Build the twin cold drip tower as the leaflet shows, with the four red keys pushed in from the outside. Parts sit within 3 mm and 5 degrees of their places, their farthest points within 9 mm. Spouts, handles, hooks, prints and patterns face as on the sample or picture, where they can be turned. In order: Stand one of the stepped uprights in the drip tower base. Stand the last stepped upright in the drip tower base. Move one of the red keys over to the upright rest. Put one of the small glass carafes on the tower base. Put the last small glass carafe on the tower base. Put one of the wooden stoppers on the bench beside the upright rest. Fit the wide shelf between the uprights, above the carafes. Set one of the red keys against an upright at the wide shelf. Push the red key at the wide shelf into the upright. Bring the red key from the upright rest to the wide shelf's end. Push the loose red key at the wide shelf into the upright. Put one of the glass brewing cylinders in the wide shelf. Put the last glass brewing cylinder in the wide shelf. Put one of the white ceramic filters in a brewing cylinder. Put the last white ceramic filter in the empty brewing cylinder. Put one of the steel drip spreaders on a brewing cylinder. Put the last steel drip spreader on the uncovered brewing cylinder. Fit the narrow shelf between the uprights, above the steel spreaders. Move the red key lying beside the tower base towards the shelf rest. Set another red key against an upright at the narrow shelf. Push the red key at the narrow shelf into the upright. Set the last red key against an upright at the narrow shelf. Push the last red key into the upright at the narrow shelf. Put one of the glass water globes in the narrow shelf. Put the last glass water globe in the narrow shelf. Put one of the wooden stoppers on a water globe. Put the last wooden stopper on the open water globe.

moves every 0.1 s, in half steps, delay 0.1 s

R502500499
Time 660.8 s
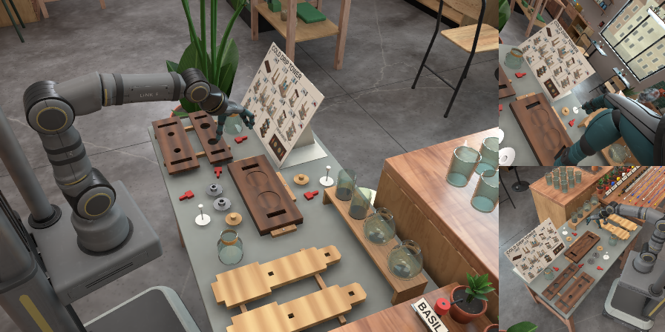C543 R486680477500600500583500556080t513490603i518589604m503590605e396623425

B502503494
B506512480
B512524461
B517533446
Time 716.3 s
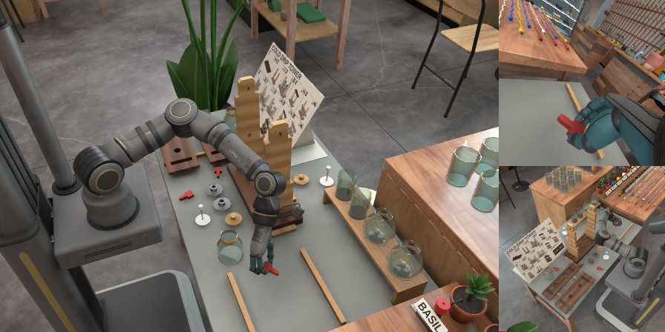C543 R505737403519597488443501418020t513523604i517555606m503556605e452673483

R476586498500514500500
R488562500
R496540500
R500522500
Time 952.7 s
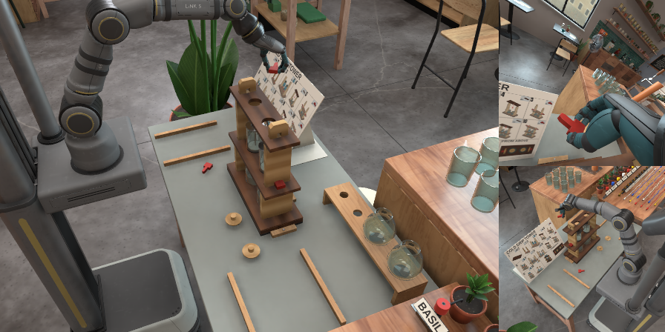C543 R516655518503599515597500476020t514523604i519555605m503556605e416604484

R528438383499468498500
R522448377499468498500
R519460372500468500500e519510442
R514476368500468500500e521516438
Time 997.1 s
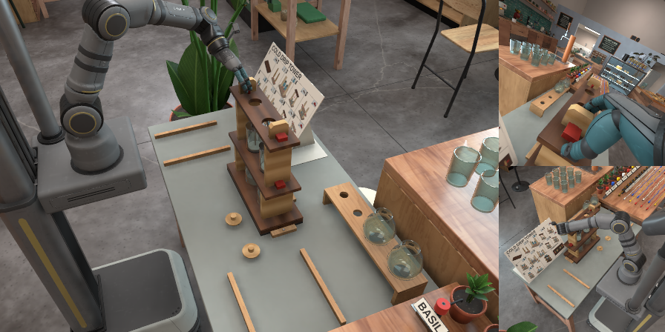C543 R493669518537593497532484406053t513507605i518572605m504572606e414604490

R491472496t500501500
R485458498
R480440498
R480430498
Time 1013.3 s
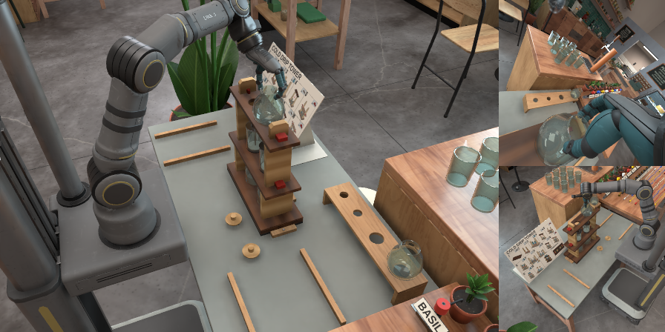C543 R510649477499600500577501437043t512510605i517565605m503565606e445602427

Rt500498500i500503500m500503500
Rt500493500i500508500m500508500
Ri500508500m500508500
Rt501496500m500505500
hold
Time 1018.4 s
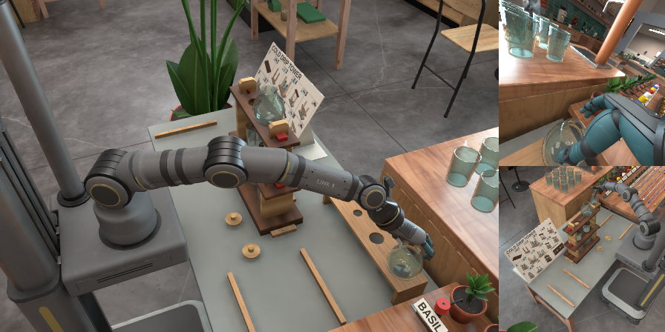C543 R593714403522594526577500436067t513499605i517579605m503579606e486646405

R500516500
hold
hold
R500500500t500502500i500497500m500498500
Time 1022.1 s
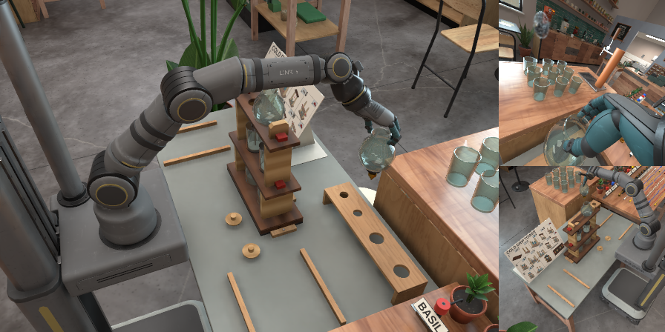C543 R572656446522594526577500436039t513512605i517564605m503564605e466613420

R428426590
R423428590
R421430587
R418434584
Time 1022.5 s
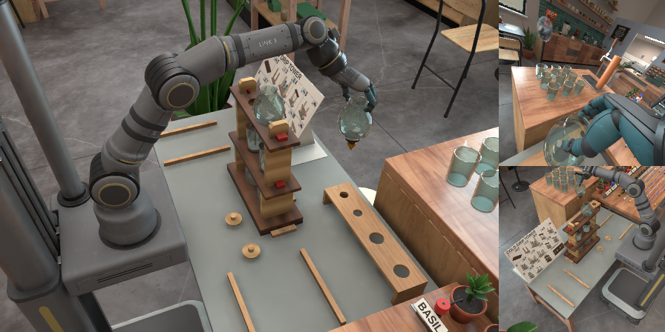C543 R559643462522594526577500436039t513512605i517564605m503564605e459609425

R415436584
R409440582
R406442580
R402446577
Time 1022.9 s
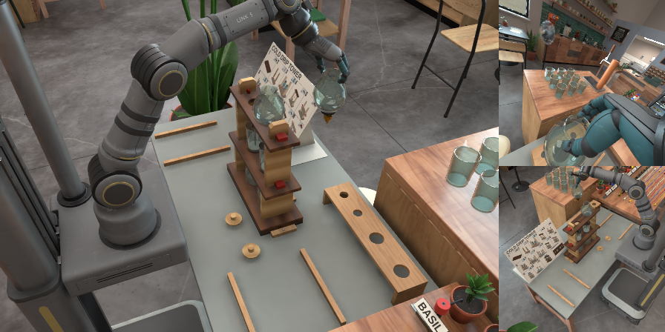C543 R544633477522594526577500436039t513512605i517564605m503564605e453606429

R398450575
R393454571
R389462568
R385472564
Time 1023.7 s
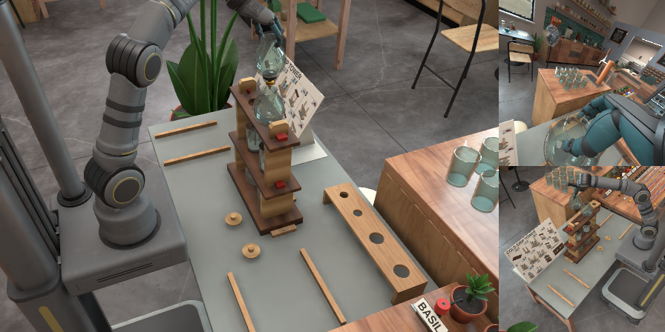C543 R508624498522594526577500436039t513512605i517564605m503564605e442603434

R454554513
R483552503
R495538499
R501522497
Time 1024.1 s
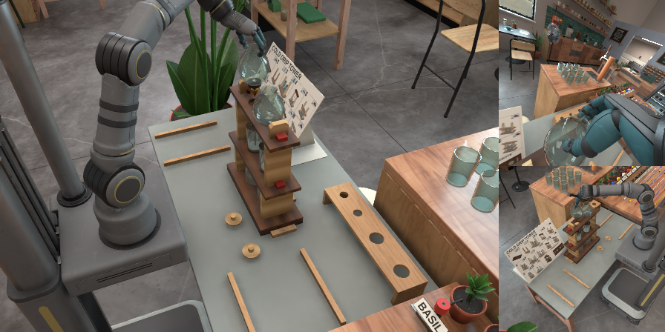C543 R500633501522594526577500436039t513512605i517564605m503564605e438601432

hold
hold
hold
hold
hold
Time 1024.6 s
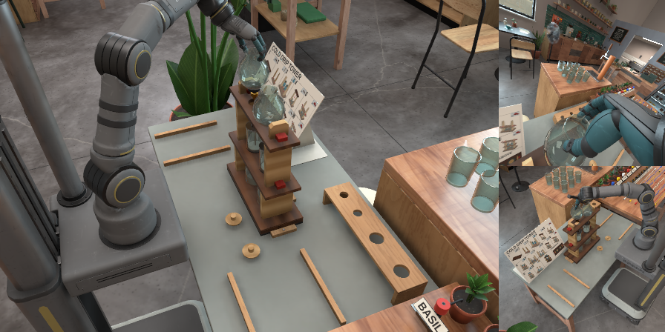C543 R500635501522594526577500436039t513512605i517564605m503564605e438601432

hold
R502498496
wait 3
R505500497501500502500
R507504496502500503500
R509512495
R504518495
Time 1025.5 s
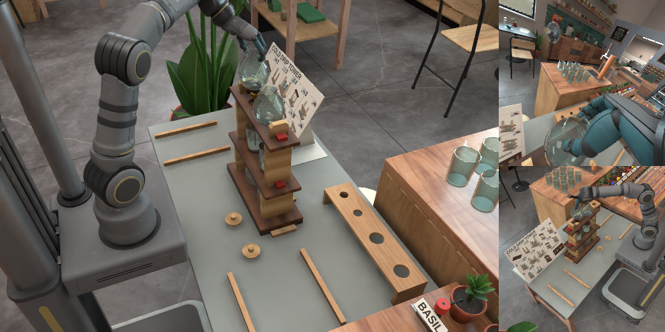C543 R501636501521594527577501436039t513512605i517564605m503564605e438601432

R502526496
R501532497
R502538499
R501540497t502534489m501488497
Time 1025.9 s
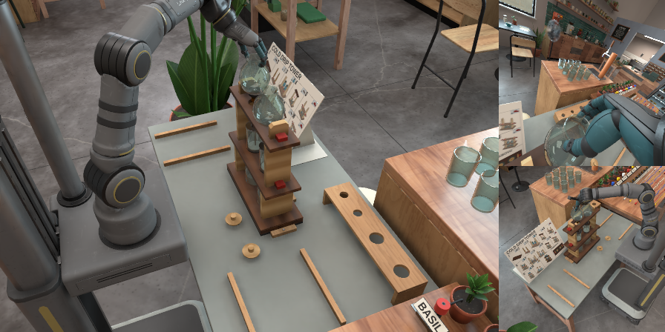C543 R501641501521594527577501436039t513512605i517564605m503564605e438601431

R501534497
R501526497
R502520499
R502516499
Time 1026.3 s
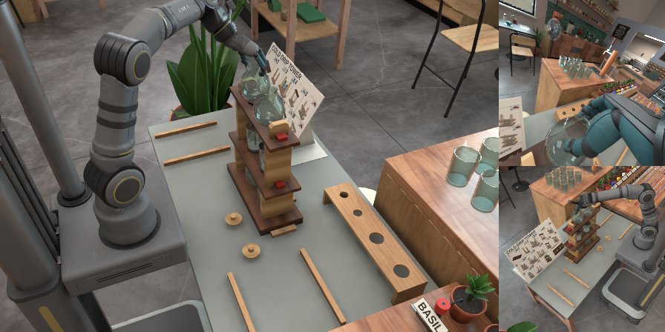C543 R501646501521594527577501436039t512512604i517564605m503565605e438601431

R501514497
R501510497
R501506497
hold
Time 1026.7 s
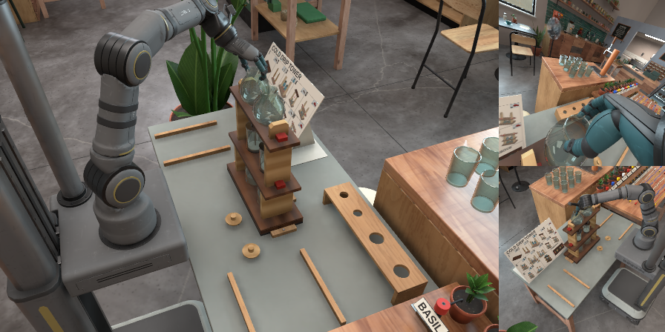C543 R501649501521594527577501436039t512512604i517564605m503565605e438601431

hold
R503502498t502526494i500483496m501490498
Rt501509499i500494499m500497499
Rt500499500i500501500m500501500
Rt500499500
Rt500499500i499502500m500502500
Rt500499500i500503500m500503500
Rt500495500i500506500m500506500
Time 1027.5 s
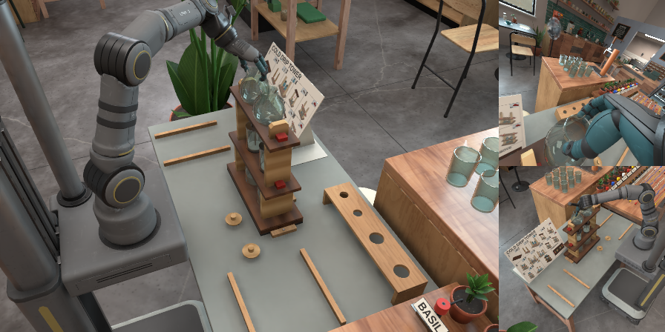C543 R501649501521594527577501436045t512509604i517566605m503567605e438601431

Rt500492499i500509500m500509500
Rt501494500i500506500m500506500
Rt501498500
hold
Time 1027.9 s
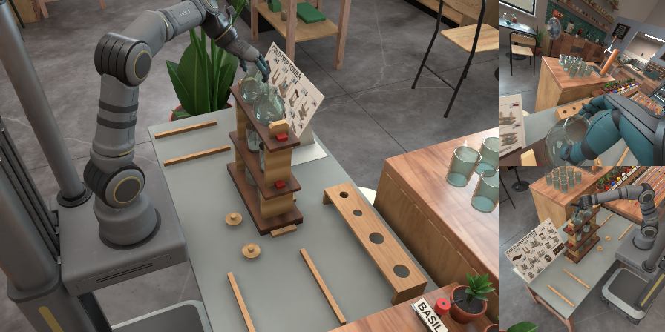C543 R501649501521594527577501436059t513502604i517574605m503575605e438601431

R502494499t500502500
R501486497
R501474497
R500464496
R500466496
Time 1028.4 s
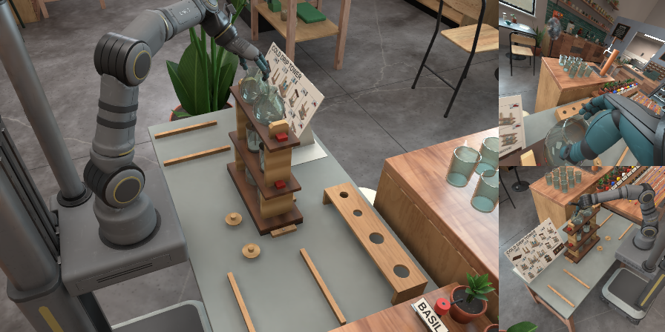C543 R501648501521594527577501436058t513504604i517574605m503575605e438601431

R499474494
R500486496
hold
hold
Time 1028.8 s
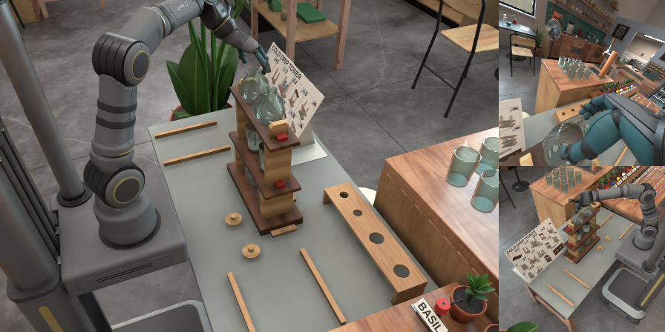C543 R501643500521594527577502436058t513504604i517574605m503575605e437601430

hold
Ri500501500m500499500
Rt500497501i499505501m500489497
Rt500492500i497510500m501472484
Rt500488499i496512498m502466469
Rt500489499i497509498m502474466
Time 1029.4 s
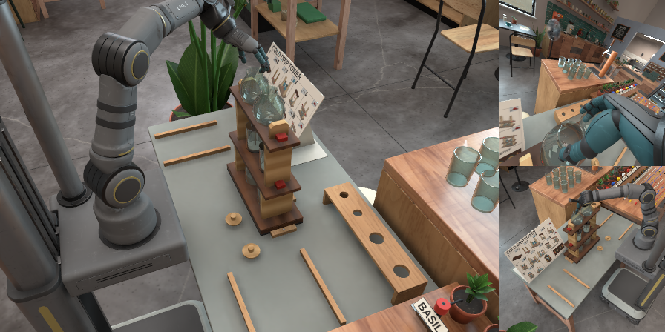C543 R501643500521594527577501436057t513499605i515582606m504554596e437601430

Rm501489476
hold
Rm500499494
Rm500500496
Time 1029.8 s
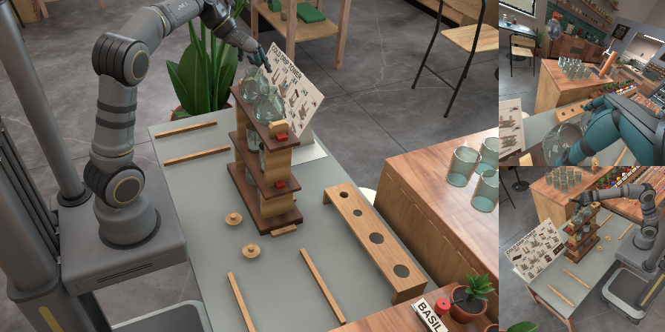C543 R501643500521594527577501436060t513490603i513589604m505537567e437601430

R496496498t500509501i499495501
R489490497t500515501i499489501
R472488496t500515501i500489501
R450490490497498499500t500512500i500488500
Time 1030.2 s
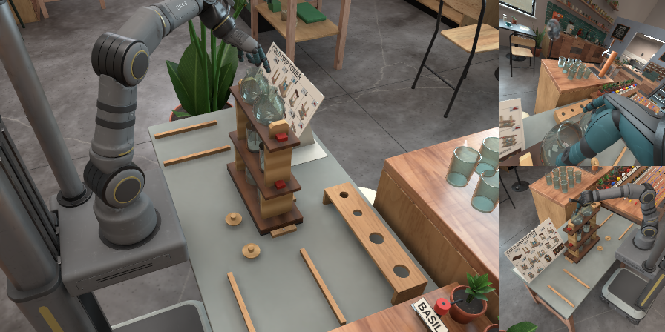C543 R500642500521594527577501436046t513500605i513581605m505537563e436600430

R431510478490498499500t500512500i500488500
R422538463481498500500t500506500i500488500
R428570450471498499500t500505500i500495500
R443592443467496499500i500496500
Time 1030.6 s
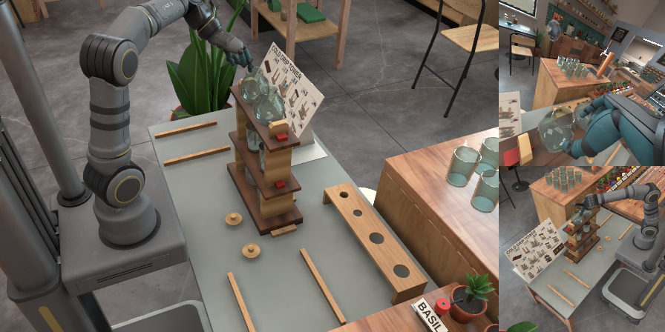C543 R490643497521595523578498437028t513512605i513568605m505537563e432599427

R460604440462496499500
R473610439462496502500i500497500
R483614440463498504500t501512498i501486498m500500498
R489618443466496506500t500503500i500496500m500500499
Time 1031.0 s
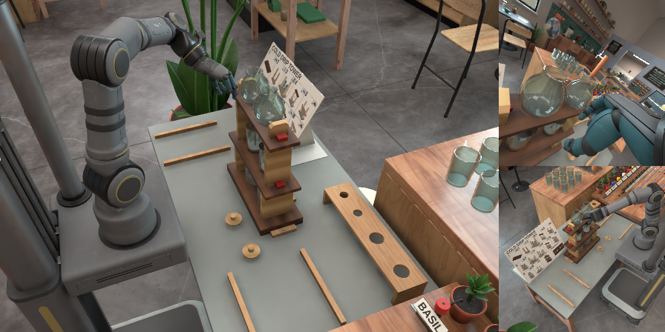C543 R481663485521598501579483441024t513514605i513564605m505537563e430598426

R495620445470496509500t500499500i500502500e534510529
R500620446475496513500m500500501
R505620446481496516500
R509622448487494522500t500499500
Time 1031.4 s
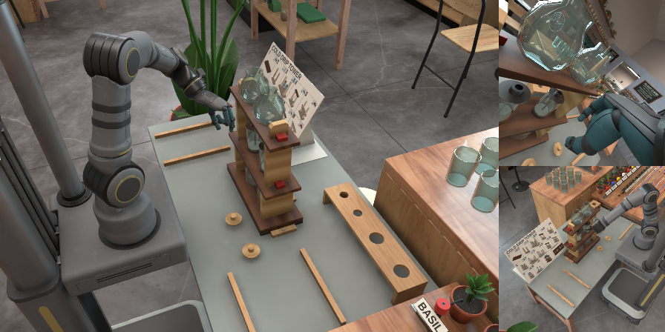C543 R479683476517597484581477447021t513516604i513562605m505537562e436601431

R511622452493492523500
R512622453497492525500
R512624458499490526500
R511626461501490525500
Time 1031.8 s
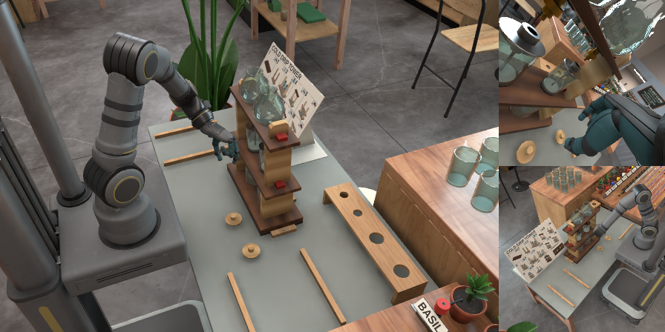C543 R481705467504598480586486451022t513515604i513563605m505537562e444605436

R511628468500490523500
R510628473499490522500
R509620480497492518500e567568546
R506606487497494511500e556570543
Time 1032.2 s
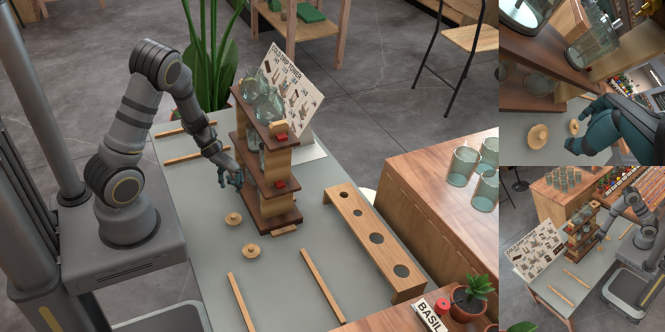C543 R482724462493598479590497456022t513515604i513563605m505537562e452611442

R503584493497496507500
R502558496
R502534499
hold
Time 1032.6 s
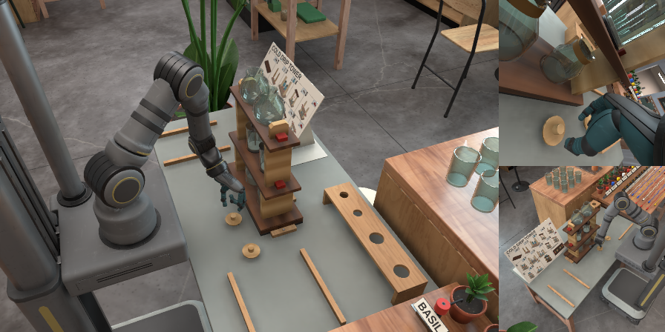C543 R482740461488596476591501458022t513515604i513563605m505537562e460622449

hold
hold
hold
R500508500
R500516500501500497500
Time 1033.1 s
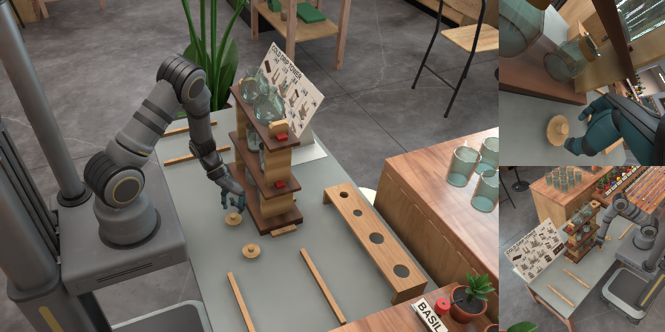C543 R482742461488597477591501458022t513515604i513563605m505537562e461623450

R500528500
R500532500
R500532500
R502526499
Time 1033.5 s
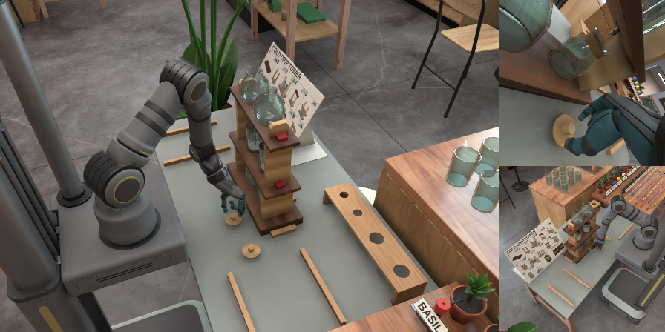C543 R482747461490597477591500458022t513515604i513563605m505537562e461626452

R502516499
hold
hold
Rt500503500i500498500
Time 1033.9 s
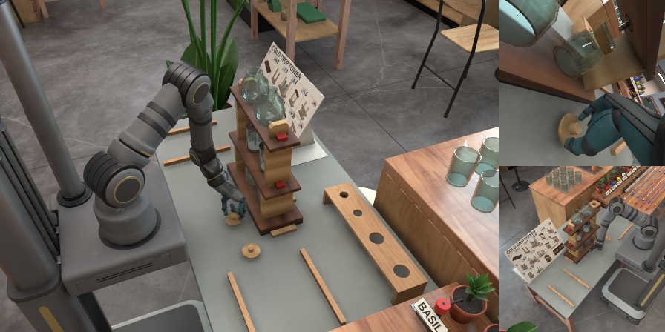C543 R482749461490597477591500459021t513515604i513563605m505537562e462629454

Rt500505500i500496500
Rt500505500i500496500
Rt500505500i500496500
Rt500504500i500496500
Rt500504500i500496500
Rt500504500i500496500
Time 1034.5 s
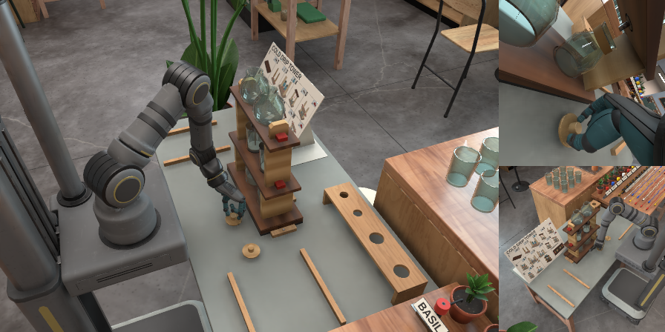C543 R482749461490597477591500459012t513522604i513557605m505537562e462629454

Rt500504500i500496500
Rt500504500i500496500
Rt500504500i500496500
Rt500501500i500499500
Rt500504498i500495498m500500499
Rt500508497i501491497m500500497
Rt501510497i502490497
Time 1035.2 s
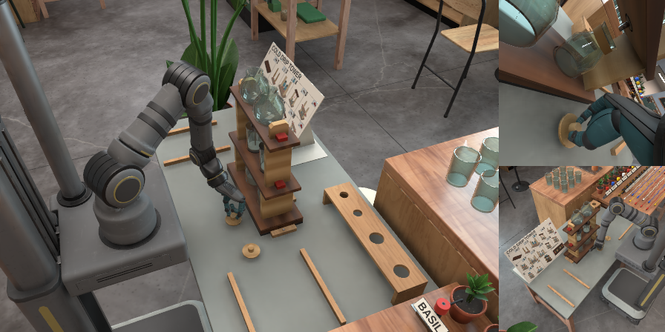C543 R482749461490597477591500459006t513526604i513553605m505537562e462629454

Rt501510497m500500497
Rt501510497i501491497m500500497
hold
R502490499m500500497
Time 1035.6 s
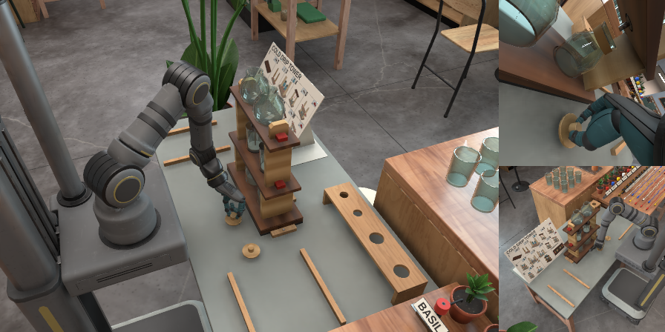C543 R482749461490597477591500459005t513527604i514552605m505537558e462629454

R500478500
R498454504
R493430509497500499500m500500498
R487406517496500498500
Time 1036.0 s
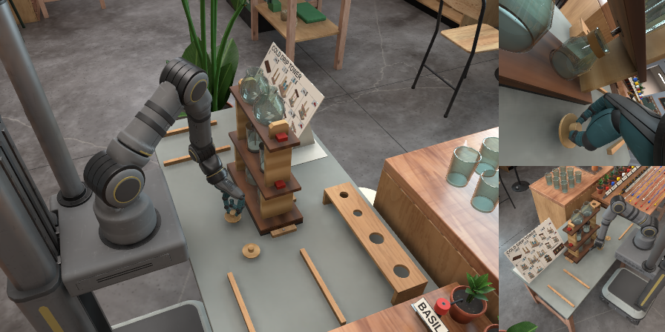C543 R482745462490597477591500459005t513527604i513552605m505537556e461627453

R482388525492498495500
R480378533490496494500m500501498
R479374538486492492500
R478374541484488493500e453452468
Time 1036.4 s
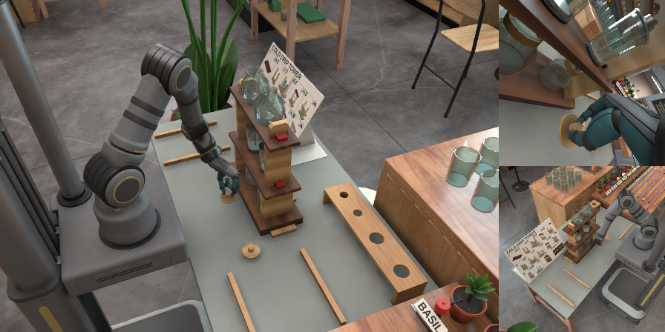C543 R479723467494596472592495461005t513527604i513552605m505538553e452613445

R479374543483484491500e456460470
R482376544483484491500
R486376543484482493500
R489374544485482495500
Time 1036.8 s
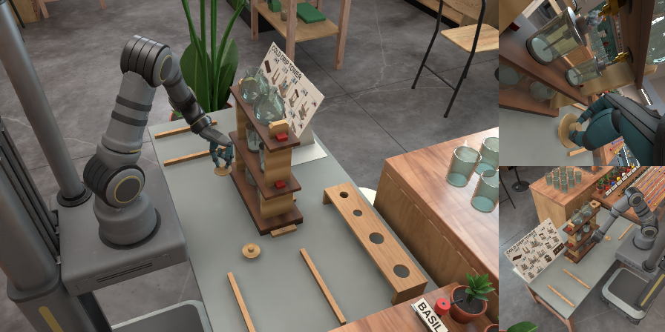C543 R476705473501593464594487469005t513527604i513552605m505538553e446608441

R492374545489480497500
R496374544493482500500
R501374544497480502500
R505374544500482504500
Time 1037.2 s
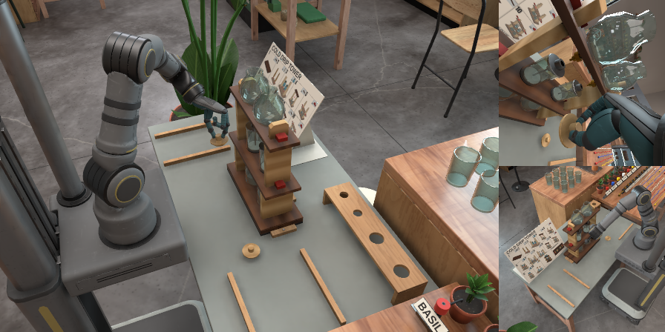C543 R474680482507591459597485482005t513527604i513552605m505538553e438602435

R512374544504480507500
R519376544508480509500
R526378543512480512500
R535380542513482513500
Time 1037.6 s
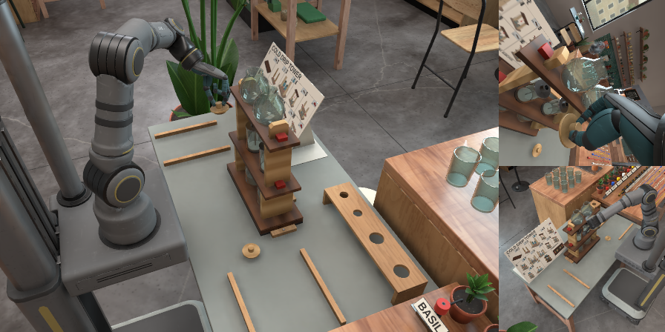C543 R476662489507592462599489492005t513527604i513552605m505538553e435600431

R545382541514482512500
R560390541513482511500
R575400539512482509500
R588422534510484508500
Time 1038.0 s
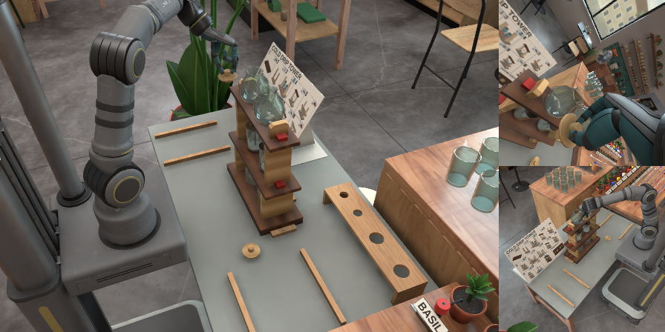C543 R484642496503595470600497502005t513527604i513552605m505538553e436600431

R595448527508486505500
R580488517
R556520508
R527536502502498499500
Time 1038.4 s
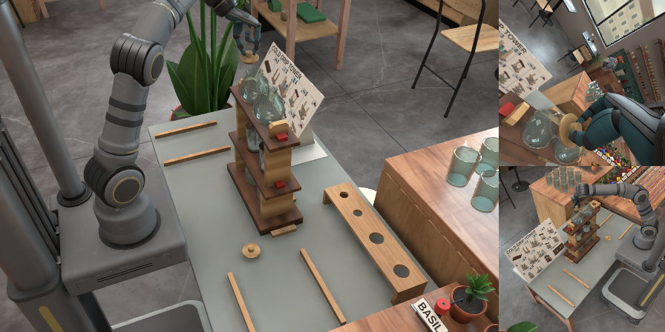C543 R498634501502597474600500509005t513527604i513552605m505538553e443604436

R512534500
R503522498
hold
hold
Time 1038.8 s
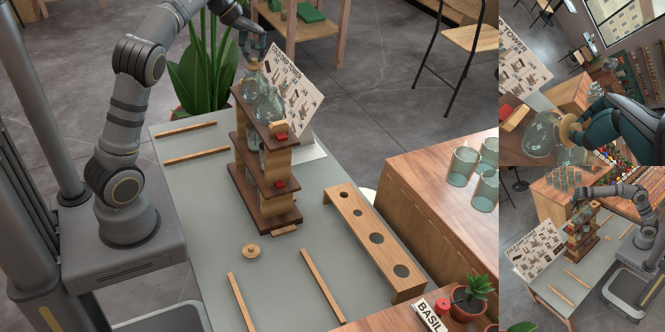C543 R501640502503597474600500510005t513527604i513552605m505538553e444604436

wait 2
R502500499502500499500
R502504499
R502506499503500498500
R502510499
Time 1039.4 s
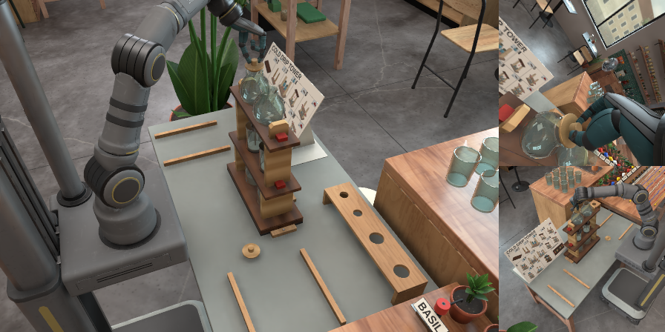C543 R501640502503597475600499510005t513527604i513552605m505538553e444604436

R502512499
R502512499
R502512499
R502510499
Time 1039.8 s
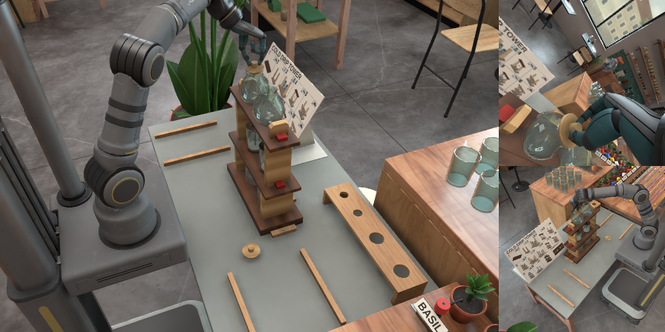C543 R501642502504597476600498510005t513527604i513552605m505538553e443604435

hold
hold
hold
Rt500507498i501493498
Rt500502499i500498499
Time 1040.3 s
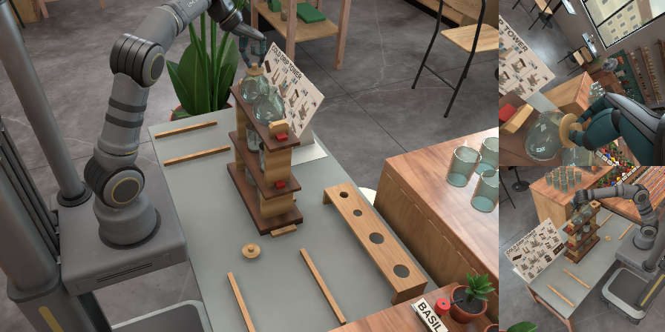C543 R501643502504597476600498510005t513527604i513552605m505538553e443604435

Rt500499500i500501500
Rt500499500i500501500
Rt500498500i500502500
Rt500498500i500502500
Rt500497500i500503500
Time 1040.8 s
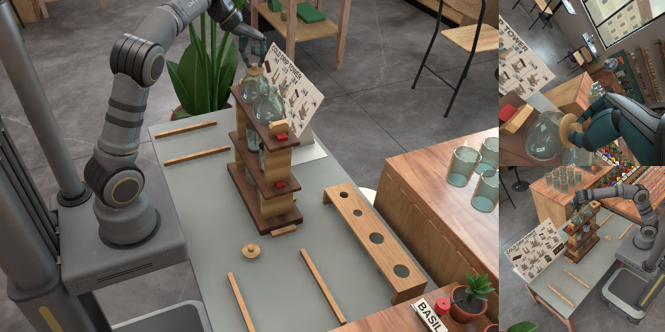C543 R501643502504597476600498510009t512525604i513555605m505538553e443604435

Rt500496500i500503500m500499503
Ri500503500m500499506
Rm500498506
R501498497m500500506
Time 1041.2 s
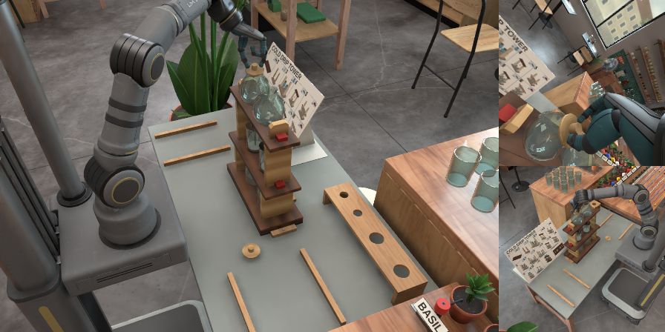C543 R501643502504597476600498510014t512521604i513558605m505537557e443604435

R501490497m500500502
R502476496t501496500i500503500m500500502
R510454489501496502500t501495500i500505500m500500502
R522438475501492506500
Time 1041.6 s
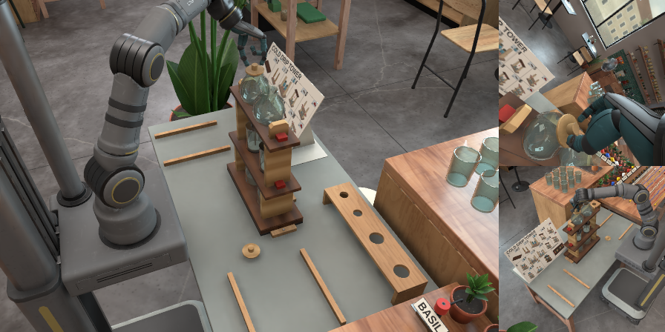C543 R501640502504597476599498510018t513518604i513561605m505536561e443604435

R544438446501486513500
R565452417501482521500
R576478397501480530500
R578500388501482537500
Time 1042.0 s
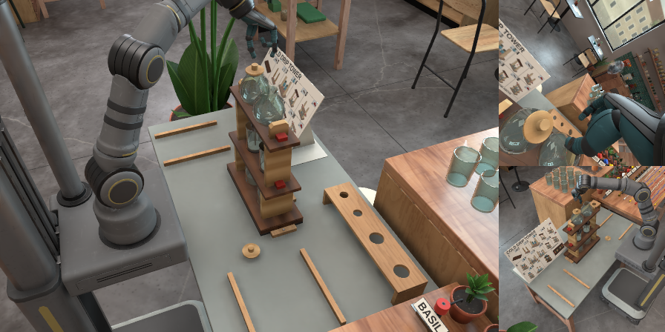C543 R508632492498597477598507518021t513516604i513564605m505536562e444603432

R571522388501484541500e539506460
R562538393503486545500
R550552396506486545500
R541562401508486544500
